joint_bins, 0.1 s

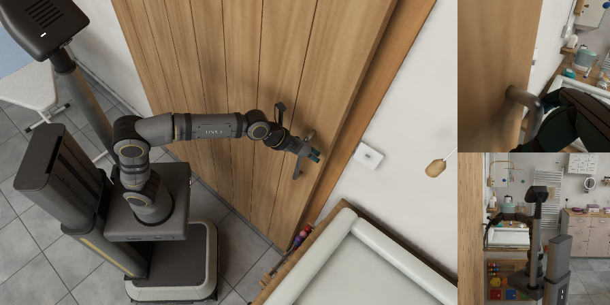R joints 11 2 19 98 -18 33 72, 568 63 1108, 37 42 -83, 75 -66 0, 58, tips 13 2 105, 18 73 106, 3 73 106. Torso joints 499. Camera 358 -448 1894, -2 54 -84, 100 -1 -4

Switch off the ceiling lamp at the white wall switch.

131 118 121 135 149 126 99 244 128 124 128 128 132 129 128 133 128 128
